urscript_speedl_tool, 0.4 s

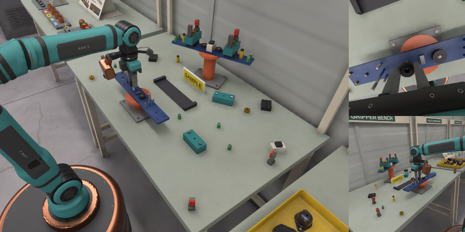R -181 668 951, 0 100 0, 51 0 -86, 30. Base. Camera 787, 0 67 74, 100 0 0

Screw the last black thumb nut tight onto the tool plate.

speedl(in_tool([0.001, 0.002, 0.025, 0.00, 0.00, 0.00]), a=5)
rq_move(252)
set_base([0.000, 0.000, 0.000])
